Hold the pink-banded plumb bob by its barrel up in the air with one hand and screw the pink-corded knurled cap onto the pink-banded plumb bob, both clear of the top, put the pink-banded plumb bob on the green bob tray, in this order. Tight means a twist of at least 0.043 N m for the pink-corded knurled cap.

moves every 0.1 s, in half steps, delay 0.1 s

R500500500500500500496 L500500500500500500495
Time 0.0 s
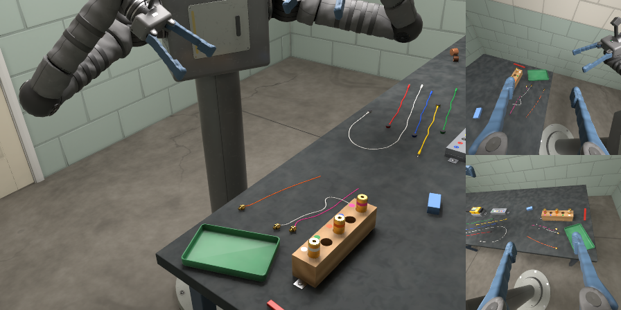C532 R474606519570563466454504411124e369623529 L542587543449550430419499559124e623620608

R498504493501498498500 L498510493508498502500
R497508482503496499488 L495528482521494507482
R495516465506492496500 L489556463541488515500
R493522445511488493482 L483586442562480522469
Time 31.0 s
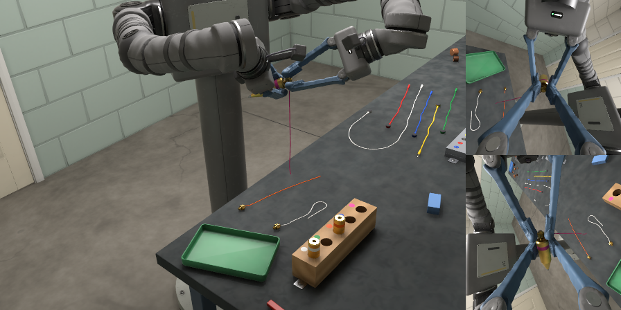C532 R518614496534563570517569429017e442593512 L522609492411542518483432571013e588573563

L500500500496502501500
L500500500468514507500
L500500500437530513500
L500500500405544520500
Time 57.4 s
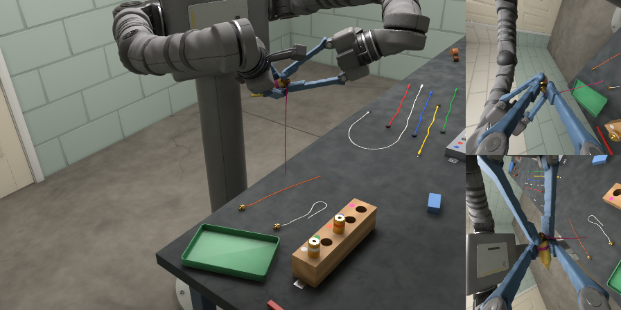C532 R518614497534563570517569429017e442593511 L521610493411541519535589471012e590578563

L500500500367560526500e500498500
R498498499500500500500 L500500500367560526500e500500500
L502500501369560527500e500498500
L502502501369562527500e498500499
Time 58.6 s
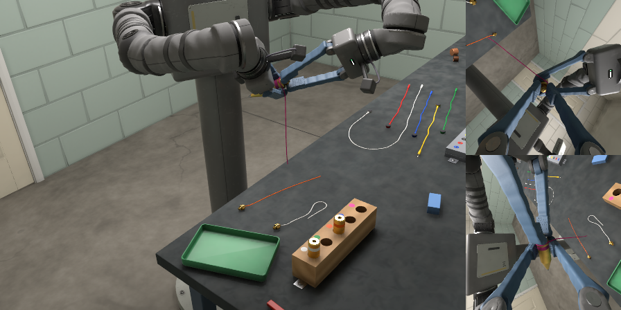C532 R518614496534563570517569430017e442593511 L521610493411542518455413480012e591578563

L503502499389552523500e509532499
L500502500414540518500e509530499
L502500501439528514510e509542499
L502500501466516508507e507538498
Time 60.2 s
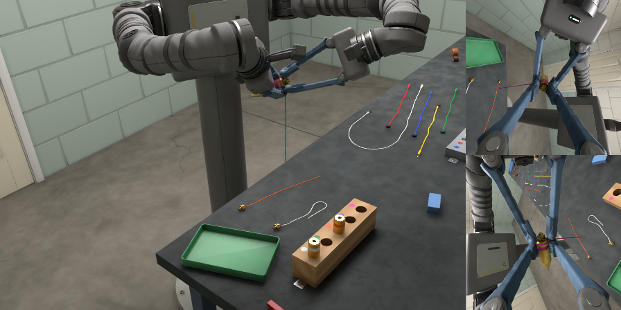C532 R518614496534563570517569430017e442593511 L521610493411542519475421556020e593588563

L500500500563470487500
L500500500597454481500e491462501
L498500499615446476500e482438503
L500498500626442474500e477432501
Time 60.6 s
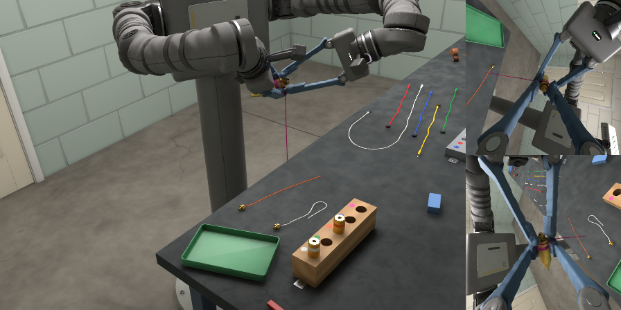C532 R518614496534563570517569430017e442593511 L521610493411541518462409517020e593585563

L500498500629440472500e477444501
L503500499631438473500
L501500498631438473500
L500500500631440471500
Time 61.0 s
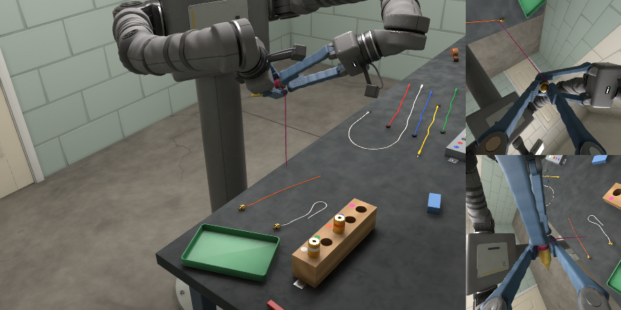C532 R518614496534563570517569430017e442593511 L521610493411541518457435437020e589575563

L500500500631440473500
L500500500631440473500
L500500500631438473500e492488499
L500500500631438473500e496494501
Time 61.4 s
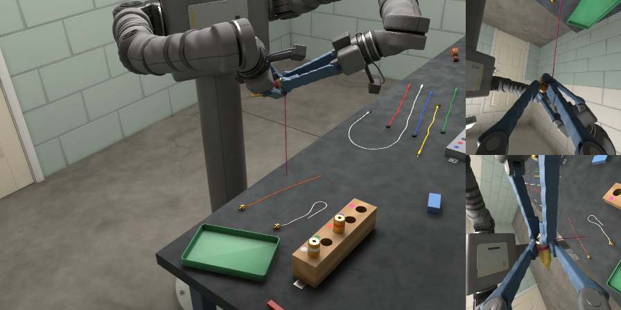C532 R518614496534563570517569429017e442593511 L521610492411541518483508402020e586570563

L500500500633438474500e500500500
L499500502633440474500e498502499
L499500502633440474500e501504498
L500500500631440473500e501502498
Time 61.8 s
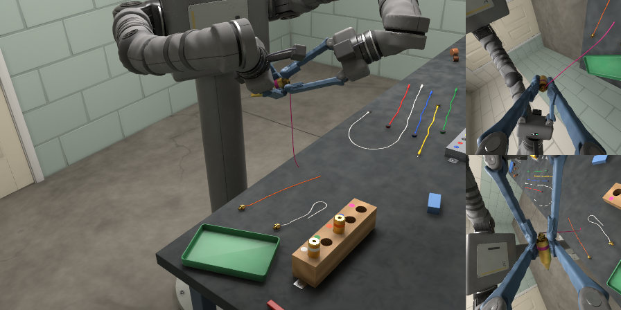C532 R518614496534563570517569429017e442593511 L521610493411541518522575438020e586570563

L500500500631438473500e500500500
L500500500631438473500e500500500
L500500500633438474500e500500500
L500500500633440474500e501502498
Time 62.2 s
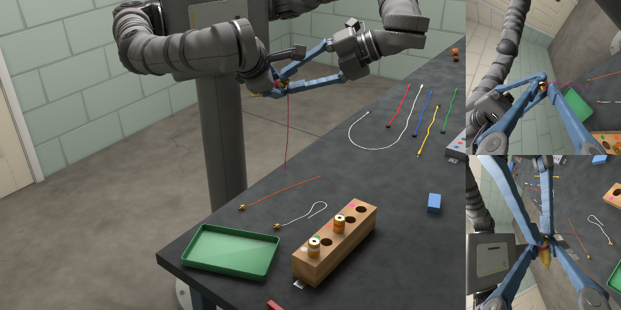C532 R518614496534563570517569430017e442593511 L521610493411542518545587519020e586570563

L500500500633440474500e501504498
L498500499631440473500e498500499
L500500500631438473500e502500501
L500500500631438473500e499496502
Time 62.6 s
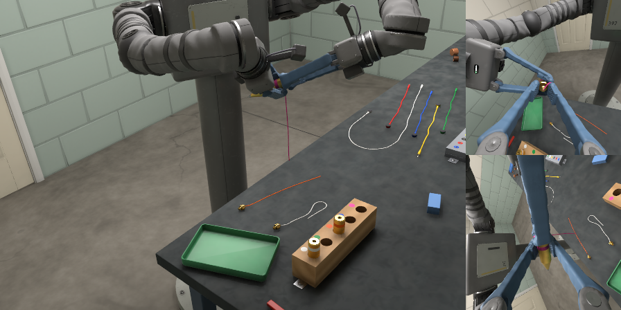C532 R518614496534563570517569429017e442593511 L521610492411542519535536586020e586570563

L500500500631438473500e502500501
L500500500622442474500
L500500500611448477500
L500500500586460482500
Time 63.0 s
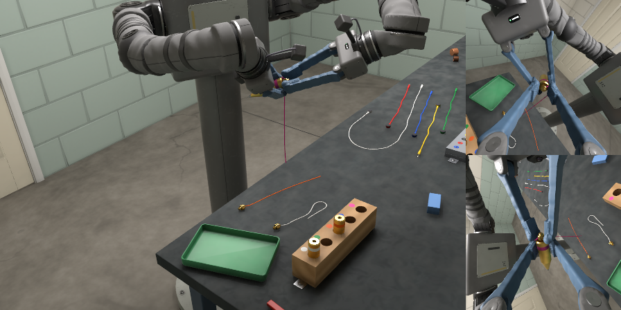C532 R518614496534563570517569430017e442593511 L521610492411542518501461592020e586570563

L500500500561472488487
L500500500533484494500
hold
hold
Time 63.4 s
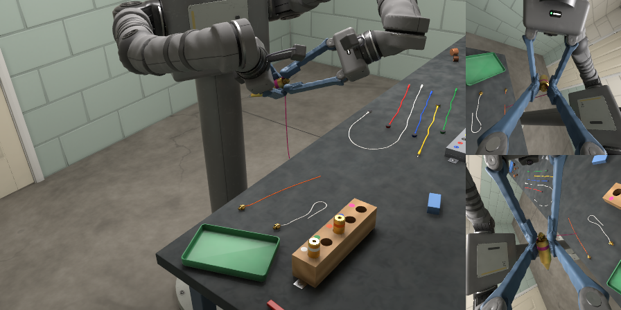C532 R518614496534563570517569430017e442593511 L521610492411541518484433572020e584568563

hold
hold
hold
hold
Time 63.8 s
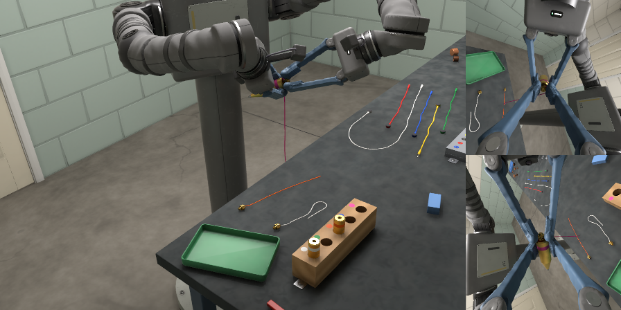C532 R518614496534563570517569429017e442593511 L521610493411541518483432572012e584567563

hold
L500500500471514505500
L500500500437530511500
L500500500403544519500
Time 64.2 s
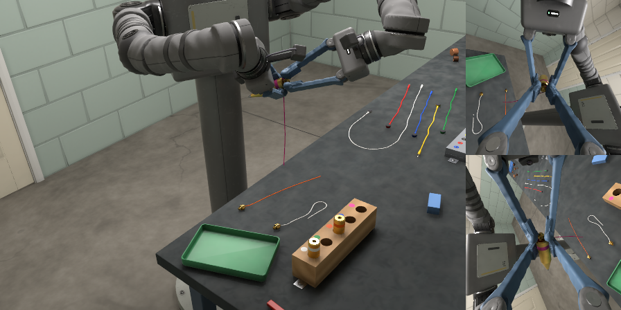C532 R518614496534563570517569429017e442593511 L521610493411541518487438578012e584568563

L500500500385554524500
L500500500376558525500
L500500500372560526500
L500500500371560528500
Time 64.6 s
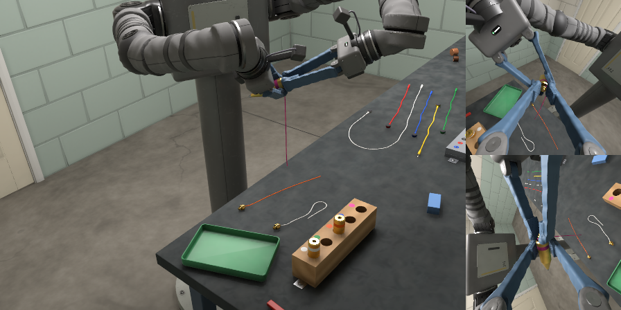C532 R518614496534563570517569430017e442593511 L521610492411542518521501598012e587571563

L500502500371562528500
L500500500371562528500
L500500500369562527500e511522499
L500500500369560527500e506510502
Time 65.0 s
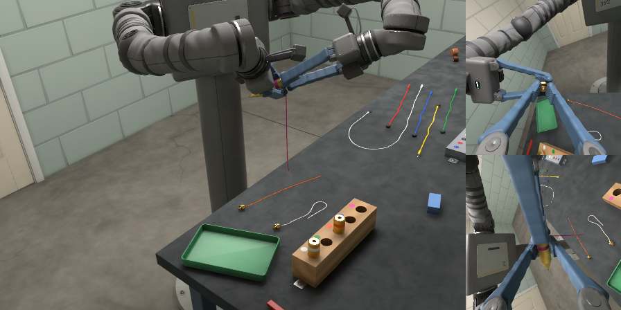C532 R518614496534563570517569430017e442593511 L521610492411542518544570556012e590576563

L500500500369560527500e502504501
L500500500370560525500e500502500
L502500501370562525500e498500499
L502500501370562525500e498500499
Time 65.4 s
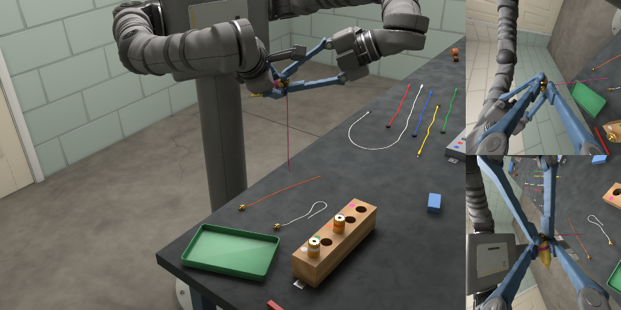C532 R518614496534563570517569429017e442593511 L521610492411542518536589474012e591578563

L500502500369562527500e500502500
L500502500369560527500e500500500
L500502500371560528500e500498500
L502500501372560526500e500500500
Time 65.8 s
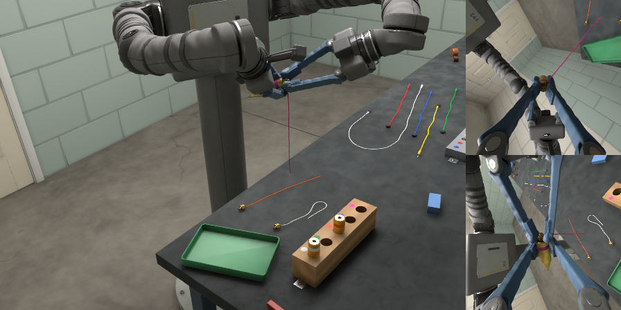C532 R518614496534563570516569430017e442593511 L521610492411542518502544410012e590578563

L502500501370562525500e498502499
L500500500369562527500e498500499
L500502500369562527500e500502500
L500502500371560528500e500502500
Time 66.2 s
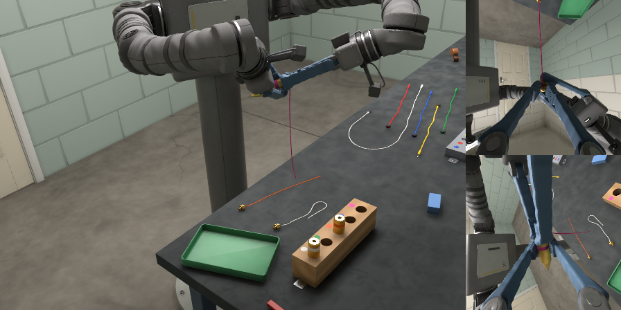C532 R518614496534563570517569430017e442593511 L521610493411541518467468411012e590578563

L500502500370560525500e500500500
L502502501370560525500e502506501
L500500500372560526500e506518500
L500502500383556523500e509526499
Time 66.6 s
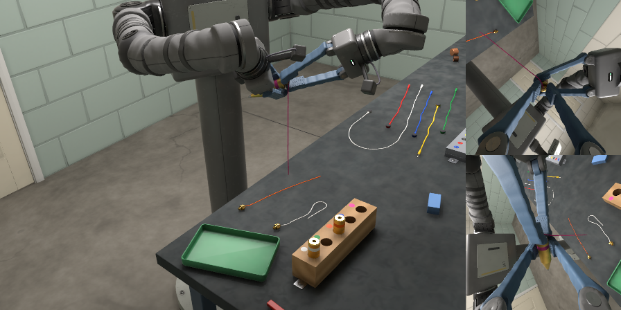C532 R518614496534563570517569430017e442593511 L521610493411542518455414475012e591578563

L500502500398548522500e509528499
L500500500417538517500
L500500500434530514500
L500500500453522510500e505528497
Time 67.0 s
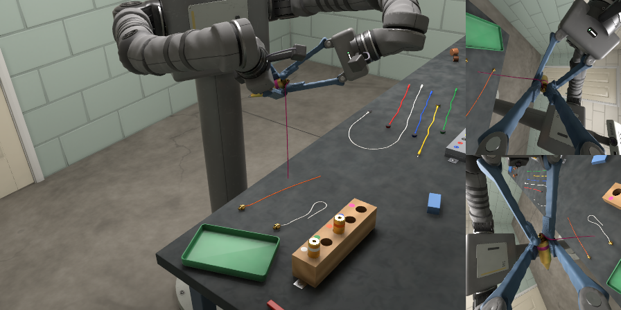C532 R518614496534563569517569429017e442593511 L521610493411542518467414539012e592582563

L500502500470516507500e505536497
L502502501484508503500e505530497
hold
hold
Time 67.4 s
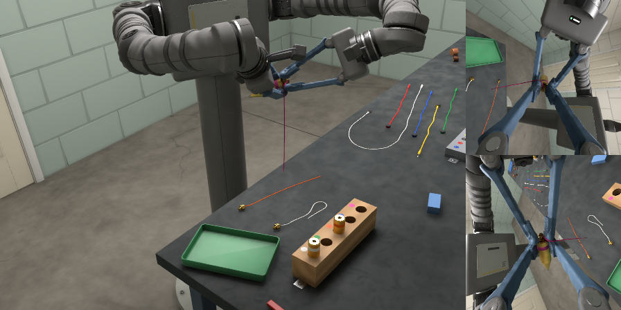C532 R518614496534563570517569429017e442593511 L521610493411542518475421556012e593587563

hold
hold
hold
hold
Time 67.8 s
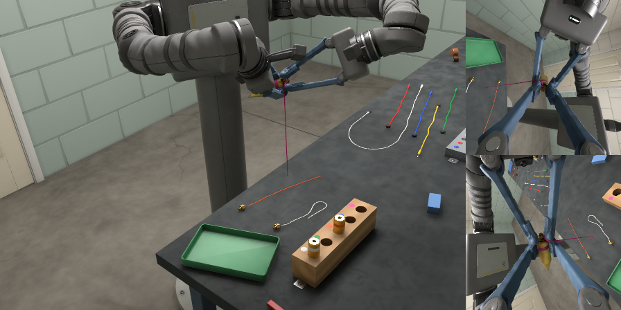C532 R518614496534563570517569429017e442593511 L521610493411542518475421556012e593588563

hold
hold
hold
hold
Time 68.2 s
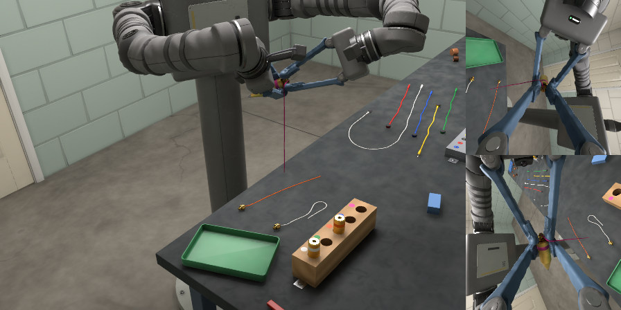C532 R518614496534563570517569429017e442593511 L521610493411542518475421556012e593588563

hold
hold
hold
hold
